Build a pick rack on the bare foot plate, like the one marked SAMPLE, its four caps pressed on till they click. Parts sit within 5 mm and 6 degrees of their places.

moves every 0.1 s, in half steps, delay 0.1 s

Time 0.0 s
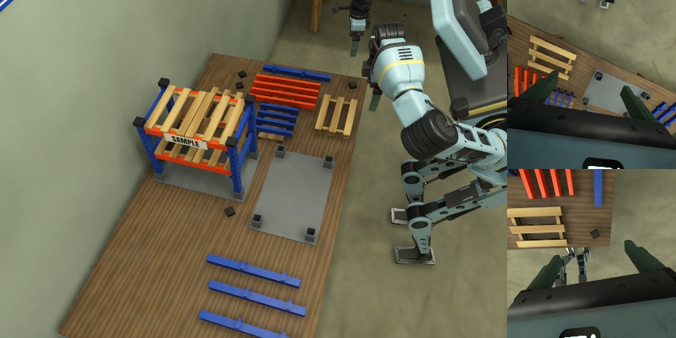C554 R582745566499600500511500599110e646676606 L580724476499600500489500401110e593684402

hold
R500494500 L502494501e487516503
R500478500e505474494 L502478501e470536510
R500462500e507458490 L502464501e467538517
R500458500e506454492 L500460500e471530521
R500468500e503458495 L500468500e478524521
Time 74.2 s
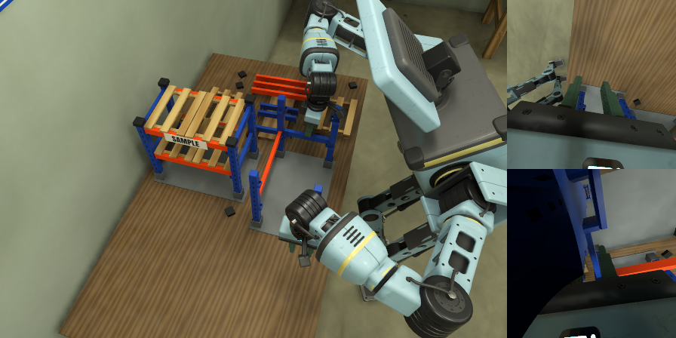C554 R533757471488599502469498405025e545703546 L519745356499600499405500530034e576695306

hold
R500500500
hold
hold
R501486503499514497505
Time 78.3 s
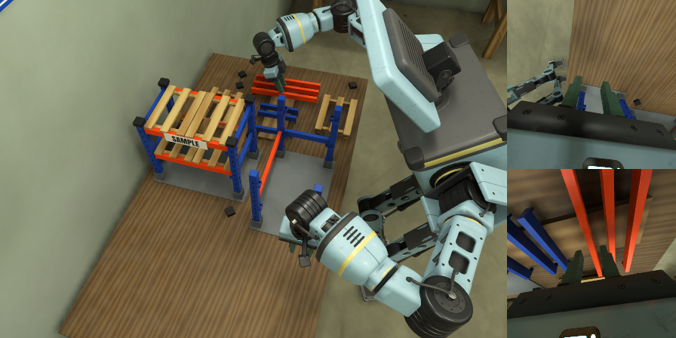C554 R516786551533594491527500596030e571718572 L519745356499600499405500530034e576695306

R498542499
R501524498
hold
hold
R500498500500500500470
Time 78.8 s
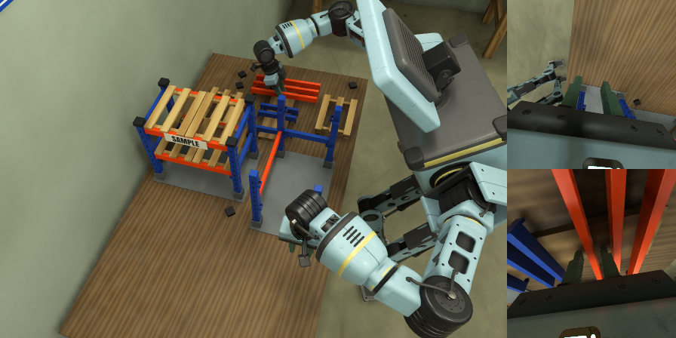C554 R516792550533594491527500596030e570720571 L519745356499600499405500530034e576695306

hold
hold
hold
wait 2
R500484500
R500464500
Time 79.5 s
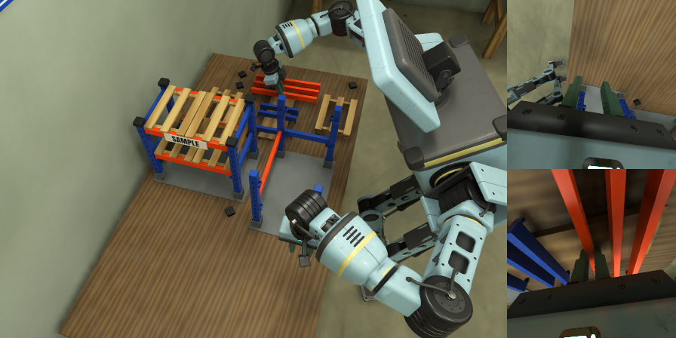C554 R516792550533594491527500596011e570720571 L519745356499600499405500530034e576695306

R500450500
R500446500
R500456500
R500470500
R500484500
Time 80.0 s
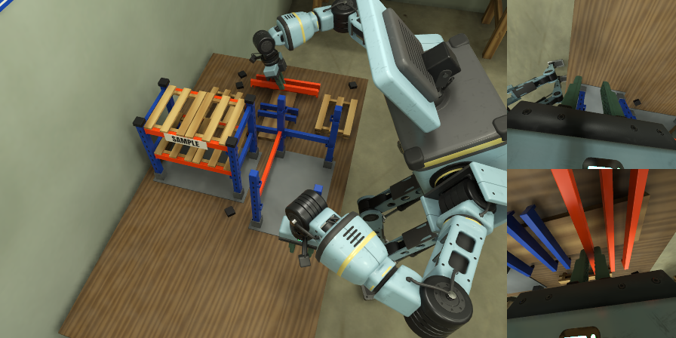C554 R516780550533594491527500596011e572717572 L519745356499600499405500530034e576695306

hold
hold
hold
B502504500
B505512500
B508520499
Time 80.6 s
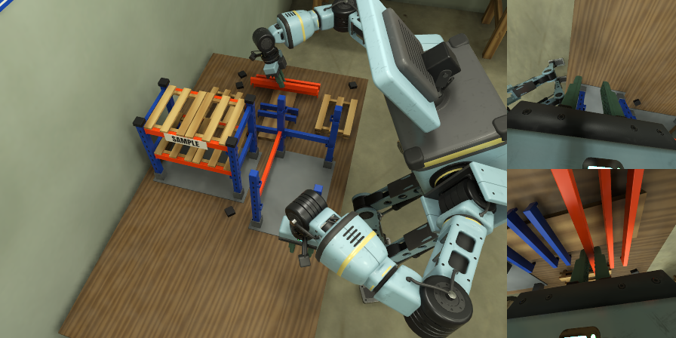C554 R515778550533594490527501596011e571717570 L519744356499600499405500530034e575695304

B511526499
B513529499
B513530499
B512529499
R500498500 B510524499
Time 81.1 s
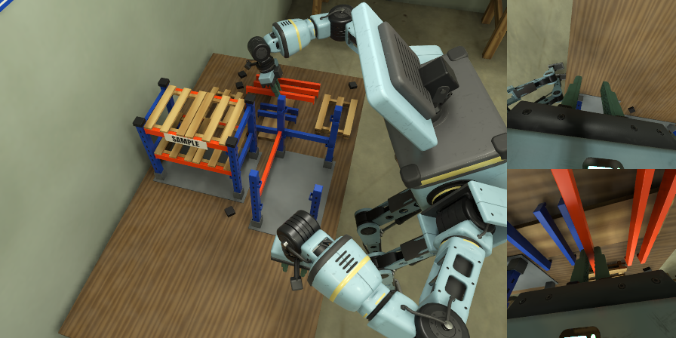C554 R511778536533594490527500596011e567717558 L513745342499600499405500530034e570695291

B507517499
B504509500
hold
hold
hold
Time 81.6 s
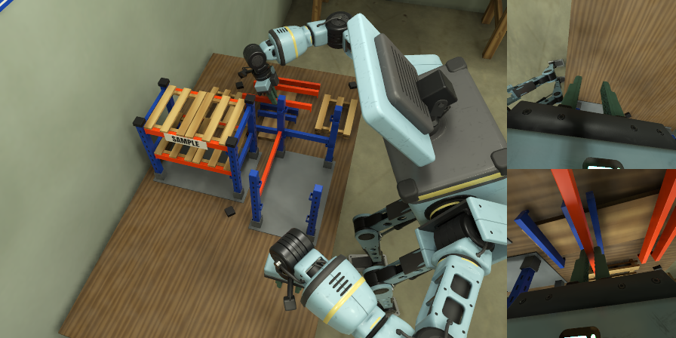C554 R508778528533594490527500596011e564717550 L510745334499600499405500531034e567695283

hold
hold
hold
hold
R502470496
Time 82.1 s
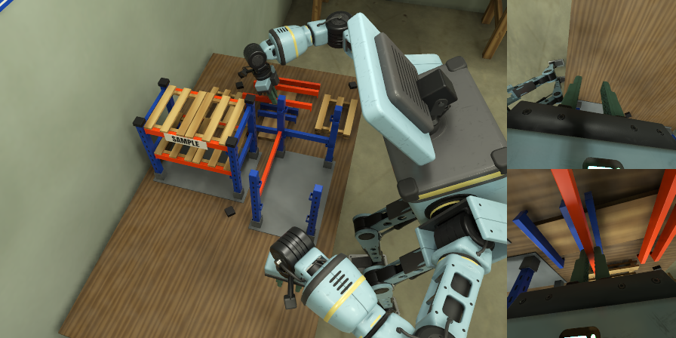C554 R508778528533594490527500596011e564717550 L510745334499600499405500531034e567695283

R504438493
R512408481498500499500
R520390470496498498500
R525384459
R532386449496496498500e506466501 Le500500500
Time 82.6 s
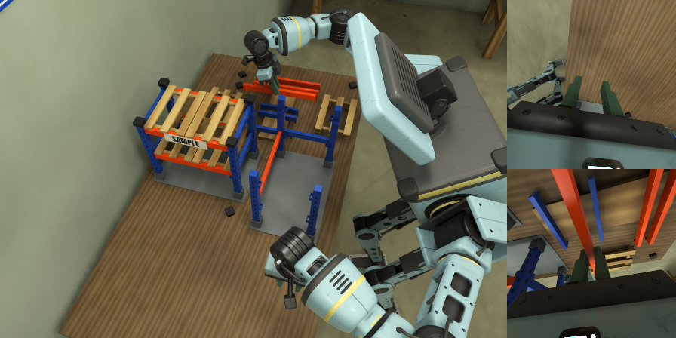C554 R510760524533594489527501596011e566712551 L510745334499600499405500531034e567695283

R536392442494494499500e506454496
R539398437494492499500e505444494
R544402430496490500500e503440490
R546404422495488502500e503436486
R549416415493482501500e496446482
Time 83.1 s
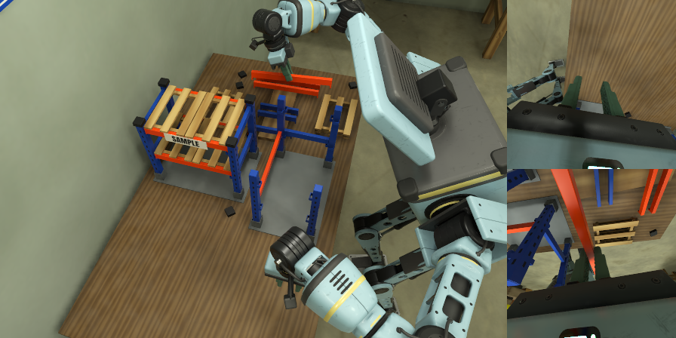C554 R521730508533594488520505598011e568699550 L510744334499600499405500531034e567695283

R554422411493478501500e488454478
R557436405494472504500e484456474
R558452397494464508500e471464468
R559472391494454508500e459470461
R558492388494446508500e454464450
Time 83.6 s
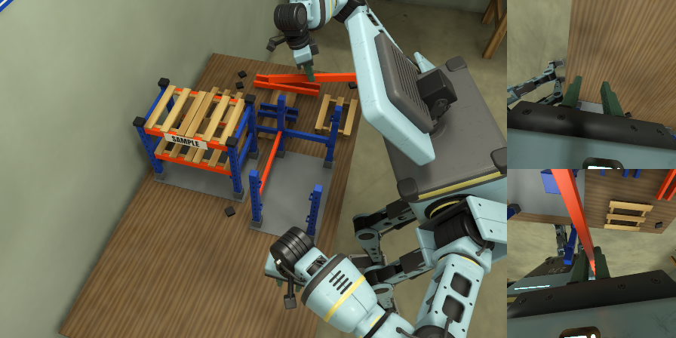C554 R536711483532595492496510599011e564687543 L510745334499600499405500531034e567696283

R555512387496440509500e447460435
R550524391498436508500e442462424
R541532395501436507500e436466409
R533538398502436505500e434472395
R518536402505436503500e435478380
